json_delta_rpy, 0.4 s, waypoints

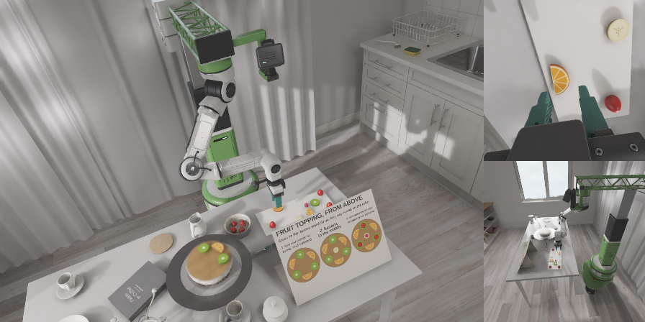R 591 97 73, 0 -1 -100, 100 -4 0, 40. Base. Camera 1663 -256 1199, -78 17 -60, 32 93 -16

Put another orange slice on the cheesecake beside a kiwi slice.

{"arm": {"position": {"x": -4.5, "y": 6.2, "z": -5.3}, "rotation": {"roll": 0.5, "pitch": -0.1, "yaw": 0.9}}, "base": {"forward": -0.1, "left": 0.0, "turn_left": 0.0}}
